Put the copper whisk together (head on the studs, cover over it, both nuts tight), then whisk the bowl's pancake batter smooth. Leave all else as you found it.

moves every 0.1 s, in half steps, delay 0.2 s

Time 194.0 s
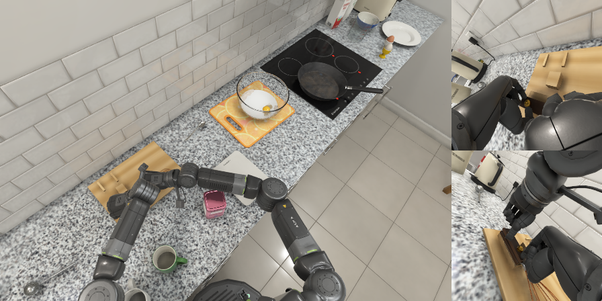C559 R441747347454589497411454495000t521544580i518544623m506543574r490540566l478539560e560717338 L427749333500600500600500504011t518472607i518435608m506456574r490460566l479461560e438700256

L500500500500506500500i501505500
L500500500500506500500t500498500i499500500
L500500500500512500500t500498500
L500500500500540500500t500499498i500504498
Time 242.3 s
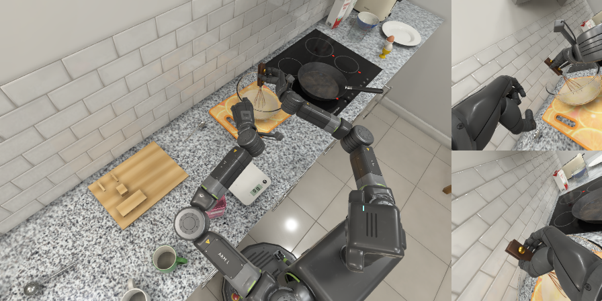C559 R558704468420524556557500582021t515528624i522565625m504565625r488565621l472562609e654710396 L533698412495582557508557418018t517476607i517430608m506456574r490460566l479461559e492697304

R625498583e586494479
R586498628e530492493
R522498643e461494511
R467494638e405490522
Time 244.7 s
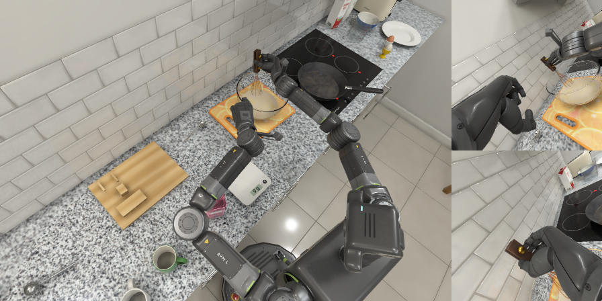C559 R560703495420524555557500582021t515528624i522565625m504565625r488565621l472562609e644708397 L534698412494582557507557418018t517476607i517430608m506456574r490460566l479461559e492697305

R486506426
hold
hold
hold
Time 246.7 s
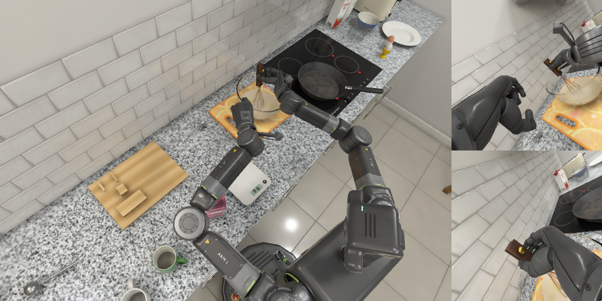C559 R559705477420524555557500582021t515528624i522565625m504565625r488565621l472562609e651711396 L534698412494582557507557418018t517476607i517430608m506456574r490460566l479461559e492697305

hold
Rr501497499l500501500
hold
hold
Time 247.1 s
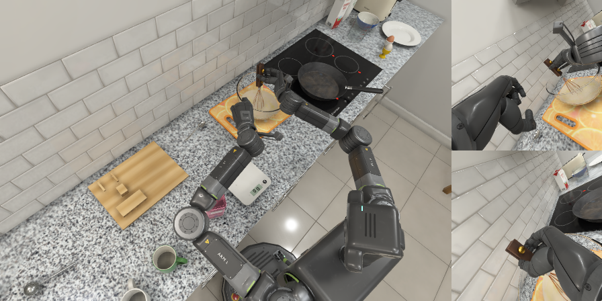C559 R559705477420524555557500582021t515529624i520565625m504565625r487564621l472561609e651711396 L534698412494582557507557418018t517476607i517430608m506456574r490460566l479461559e492697305

hold
hold
hold
hold
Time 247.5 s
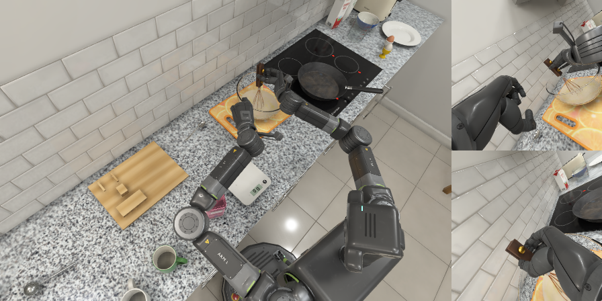C559 R559705477420524555557500582021t515529624i520565625m504565625r488564621l472562609e651711396 L534698412494582557507557418018t517476607i517430608m506456574r490460566l479461559e492697305

hold
hold
Rt503537483l500499500
hold
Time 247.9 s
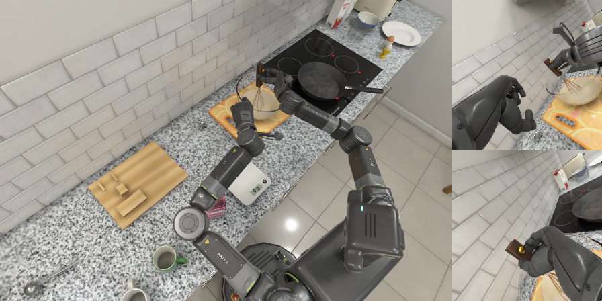C559 R559705477420524555557500582021t515529624i520565625m504565625r488564621l472562609e651711396 L534698412494582557507557418018t517476607i517430608m506456574r490460566l479461559e492697305

hold
hold
hold
hold
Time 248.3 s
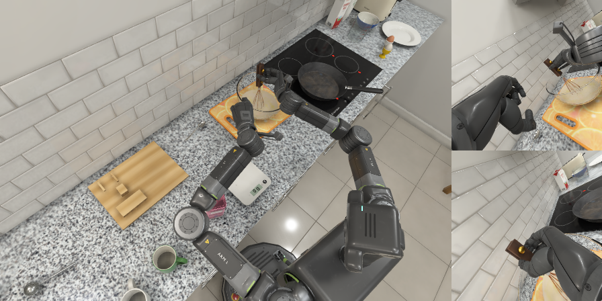C559 R559705477420524555557500582021t515529624i520565625m504565625r488564621l472561609e651711396 L534698412494582557507557418018t517476607i517430608m506456574r490460566l479461559e492697305

hold
hold
hold
R575482469
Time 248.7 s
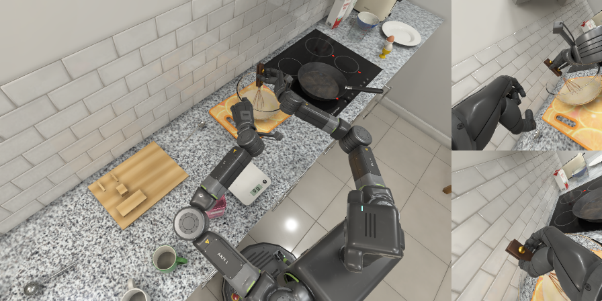C559 R559705477420524555557500582021t515529624i520565625m504565625r488564621l472561609e651711396 L534698412494582557507557418018t517476607i517430608m506456574r490460566l479461559e492697305

R640472456
R629472516e601484479
R550484593e492480504
R463496629
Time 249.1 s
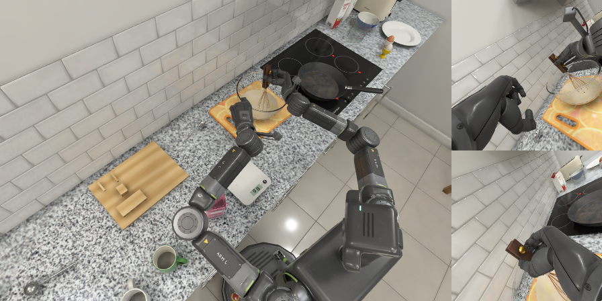C559 R575702473421524556557500582021t515529624i520565625m504565625r488564621l472561609e668710393 L534698412495582557507557418018t517476607i517430608m506456574r490460566l479461559e492697305

R412500613
R378496568
R357492520e339480499
R353492460t502536484l500501500e371488491
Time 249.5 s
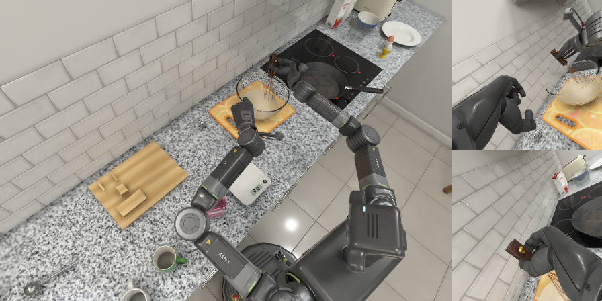C559 R568702495420525555556500583021t515529624i520565625m504565625r488564621l472561609e645707397 L533699413494582557508557418018t517476607i517430608m506456574r490460566l479461559e492697304

R369492404e423502490
R445502388e508522501
R554514416e599532506
R647518448e665528502
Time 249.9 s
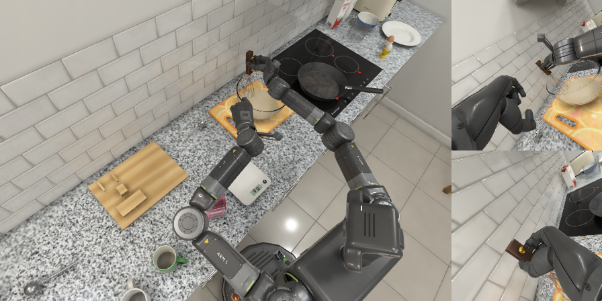C559 R542702486420524555557500582021t514529624i520565625m504565625r488564621l472562609e631707396 L534698412494582557507557418018t517476607i517430608m506456574r490460566l479461559e492697305

R690502444e698510485
R671480422e684494468
R572476399e597494478
R455486396e489504503
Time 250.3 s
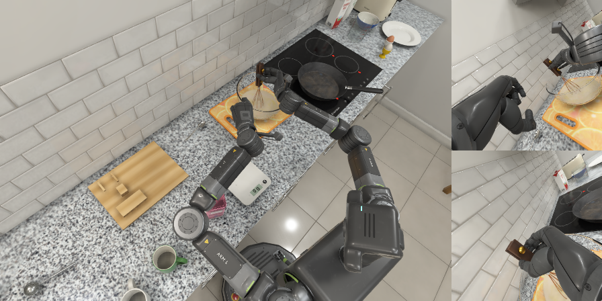C559 R568704474421524556558500582021t514529624i520565625m504565625r488565621l472562609e665710394 L534698412494582557507557418018t517476607i517430608m506456574r490460566l479461559e492697305

R367496431e398508524
R342498482e362504524
R355498542e353494514
R385496585e361488502
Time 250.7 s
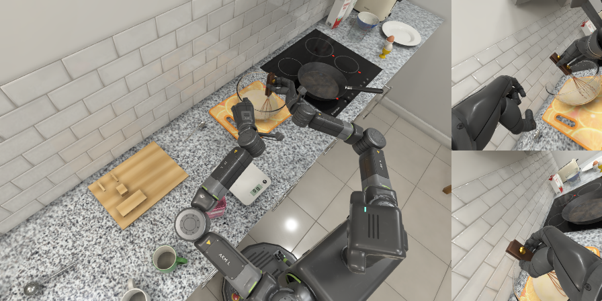C559 R560702458420524555557500582021t513529624i520565625m504565625r488566621l472562609e653711396 L533698412494582557508557418018t517476607i517430608m506456574r490460566l479461559e492698304

R436496616t506536484m501488495r500495499l500499500e392482495
R477496625e419478491
R540502580
R593512512
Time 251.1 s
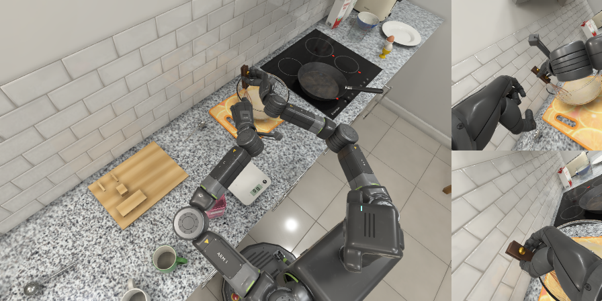C559 R539702475420525555557500582021t513529624i520565625m504565625r488566621l472562609e631707395 L534698412494582557507557418018t517476607i517430608m506456574r490460566l479461559e492697305

R633516464
R667502463e671512491
R687480479e678488474
R633474531e600482483
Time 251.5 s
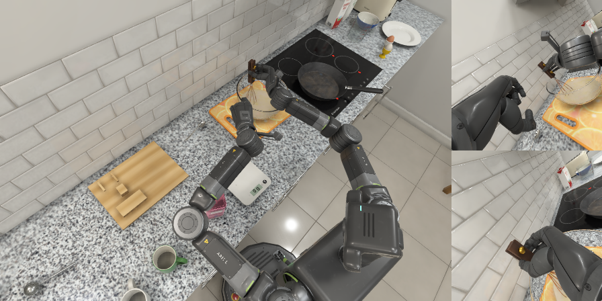C559 R556705479420524555557500582021t514529624i520565625m504565625r488565621l472561609e652711396 L534698412494582557507557418018t517476607i517430608m506456574r490460566l479461559e492697305

R536482587e482488505
R442494610e386490523
R391498592e345484520
R365496548e334482506
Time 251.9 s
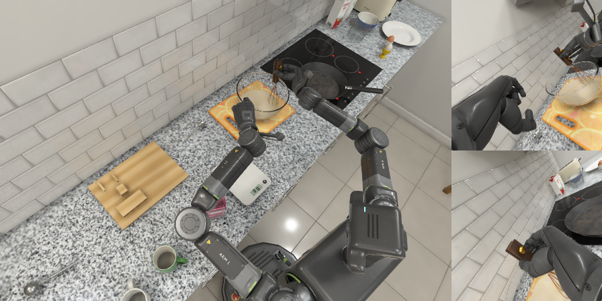C559 R576702487420524555557500582021t514529624i520565625m504565625r488565621l472561609e656708396 L535698412494582557507557418018t517476607i517430608m506456574r490460566l479461559e492697304

R355492488e355486494
R365492434e399498489
R402492391e464512495
R445496374e510520501
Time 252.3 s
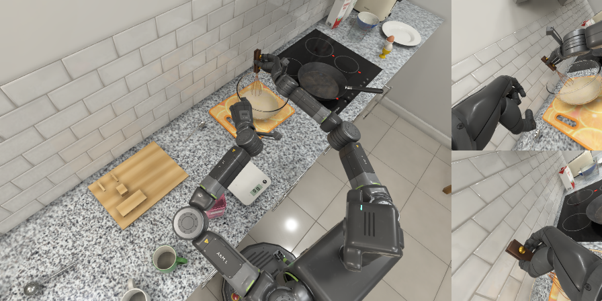C559 R550702494420525555557500582021t514529624i520565625m504565625r488565621l472561609e630705396 L533698412494582557508557418018t517476607i517430608m506456574r490460566l479461559e492697305

R536508413e580524506
R630520474e639524504
R703512509e687512492
R716488499e698494472
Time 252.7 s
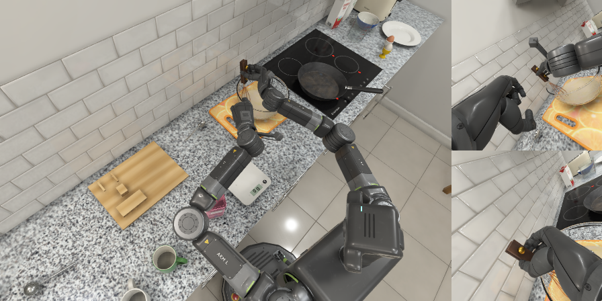C559 R545703475421524556557500582021t514529624i520565625m504565625r488565621l472561609e642710396 L533698412495582557507557418018t517476607i517430608m506456574r490460566l479461559e492697305

R636474449
R527482395
R419492384
R368496414e407508523
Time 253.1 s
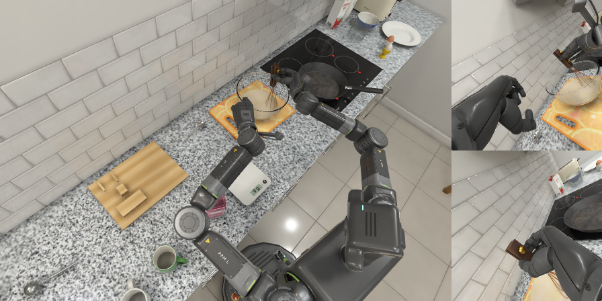C559 R578702472420524556557500582021t514529624i520565625m504565625r488565621l472561609e669709392 L535698412494582557507557418018t517476607i517430608m506456574r490460566l479461559e492697305

R348498475e366502525
R353498527t505537484l500501500e352494516
R386496575e369490505
R421496605e384484497
